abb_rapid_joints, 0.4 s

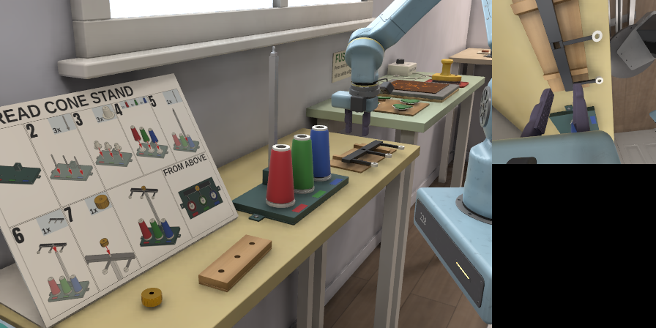R joints 105 45 53 121 -77 52 -77, 221 -408 90, -6 -8 -99, -81 59 -1, 32. Torso joints 503. Camera 504 806 420, 0 -95 -32, -100 0 -1
MoveAbsJ [104.8,44.9,52.6,121.4,-77.4,52.2,-76.6], vmax, fine, tool0;
g_MoveTo 32.3;
Set_torso [502.9];

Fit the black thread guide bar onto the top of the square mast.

MoveAbsJ [107.9,51.9,51.7,114.8,-74.1,52.8,-86.4], vmax, fine, tool0;
